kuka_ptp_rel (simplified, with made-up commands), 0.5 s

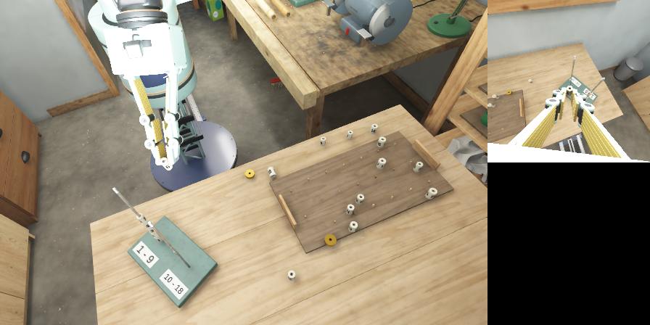R joints -6 28 144 36 -28 -5, 665 -23 323, 53 -22 -82, -42 -91 -3, 14. Torso joints 240. Camera 1100 46 805, -57 12 -81, 36 93 -12

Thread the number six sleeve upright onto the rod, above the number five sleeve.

PTP_REL {A1 1.57, A2 1.16, A3 -3.03, A4 20.23, A5 -8.96, A6 -3.70}
GRIP(0.1)
